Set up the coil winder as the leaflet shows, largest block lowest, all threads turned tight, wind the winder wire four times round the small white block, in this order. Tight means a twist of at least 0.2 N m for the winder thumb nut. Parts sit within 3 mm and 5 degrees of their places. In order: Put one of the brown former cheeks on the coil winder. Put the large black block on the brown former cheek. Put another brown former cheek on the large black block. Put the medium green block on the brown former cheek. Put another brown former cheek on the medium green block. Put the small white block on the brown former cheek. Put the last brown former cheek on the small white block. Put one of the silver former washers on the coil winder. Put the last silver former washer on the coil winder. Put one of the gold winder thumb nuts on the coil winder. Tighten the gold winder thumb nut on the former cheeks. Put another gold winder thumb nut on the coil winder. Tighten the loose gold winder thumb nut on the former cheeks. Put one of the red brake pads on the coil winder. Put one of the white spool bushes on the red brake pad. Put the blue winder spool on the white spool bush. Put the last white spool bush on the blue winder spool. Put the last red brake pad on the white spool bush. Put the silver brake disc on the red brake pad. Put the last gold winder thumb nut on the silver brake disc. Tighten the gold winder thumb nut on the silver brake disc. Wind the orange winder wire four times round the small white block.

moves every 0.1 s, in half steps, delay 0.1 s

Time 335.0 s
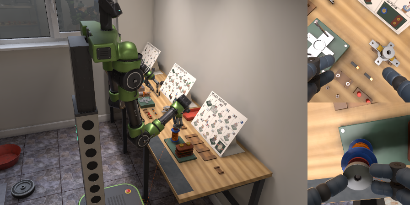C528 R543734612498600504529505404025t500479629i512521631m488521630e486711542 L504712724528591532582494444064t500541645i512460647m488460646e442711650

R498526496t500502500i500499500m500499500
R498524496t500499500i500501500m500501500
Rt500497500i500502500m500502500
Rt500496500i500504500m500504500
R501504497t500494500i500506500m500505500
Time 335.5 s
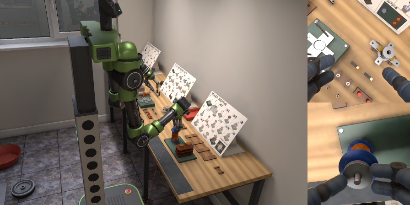C528 R543738612498600504529505404028t500477629i512522631m488522630e485711541 L504712724528591532582494444064t500541645i512460647m488460646e442711650

hold
Ri500503500
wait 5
R500500496
hold
hold
R498480496 L499502516507502501500t500492500i500508500m500508500
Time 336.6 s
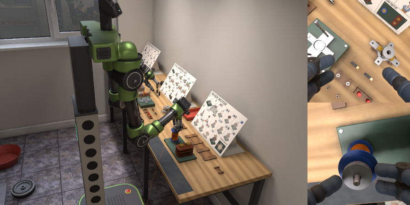C528 R543738612498600504529505404038t500472629i512527631m488527631e484711541 L504712724528591532582494444064t500541645i512460647m488460646e442711650

R501460493501502497500 L499504537515506503500t500488500i500512500m500512500
R510438477503506492500 L499506566526510507500t500488500i500512500m500512500
R523430454504512486500 L498508587534512509500t500497500i500502500m500502500
R538432426506514481500 L497506601541514513500t500492498i500506498m500506499
R549436404506516481500 L495506607543518513500t500498500i500502500m500501500
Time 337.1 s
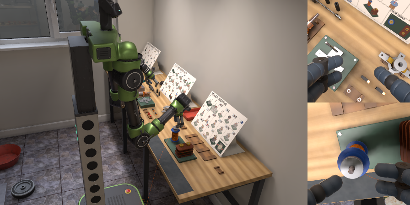C528 R545728608503600506525505403038t500472629i512527631m488527631e485711541 L504713735527586543579505439043t500530645i512470647m488470646e444711653

R556442392505516479500 L492504606542520516500t500493499i500506499m500506499
R558446386505516479500 L489502603542520519500t500501501i500500501m500501501
R558450386503516480500 L489500600542520521500
R559452385503516480500 L488498597541522522500t500503501
R561454384501516481500 L488498592539524522500
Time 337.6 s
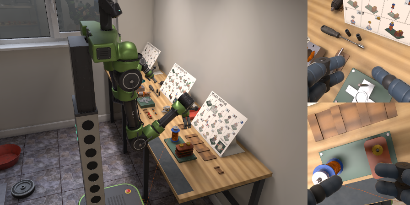C528 R557716587518598509515507401038t500472629i512527631m488527631e483712537 L502714758525574563568533435036t500527645i512473647m488473647e447708662

R561454384500516479500 L486496589537524523500
R561456384500516479500 L485496583535524524500
R561458384500516479500 L485496580534526525500
R561460384500516479500 L485496575531528529500
R561462384500516478500 L485498571529528530500
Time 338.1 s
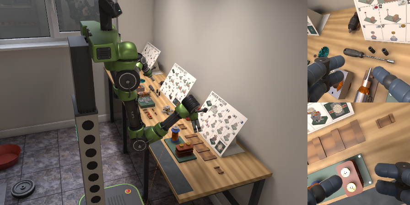C528 R570707564532594508505507400038t500472629i512527631m488527631e487711534 L500713776526561575549559435038t500528646i512473647m488473647e449706669

R557466389500516478500 L486498568527528531500
R553474398500516478500 L486500564527528529500
R541486420499514480500 L484498560525530530500
R527496443498512483500 L482500557523530531500
R515502468 L483500554521532532500
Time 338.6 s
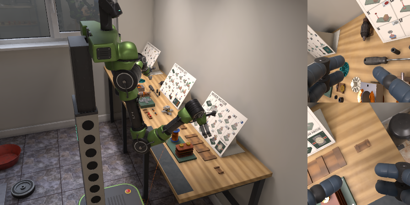C528 R581700545546589504496507400038t500472629i512527631m488527631e491711530 L497713790530552580522578441038t500528646i512473647m488473647e450702677

R505504484499506494500 L482502552519532533500
L482504548518532534500
R500502496 L483506545517532532500
L480508540515532533500
L479506538513534534500
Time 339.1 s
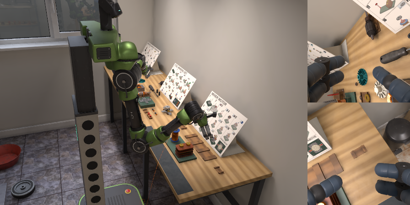C528 R582701542550587502492507401038t500472629i512527631m488527631e489711530 L494713801537549579491586451038t500528646i512473647m488473647e451698684

L477508534510534536500
L476508533510534536500
L475512529507534535500
L474512527507534535500
L472514524504534534500
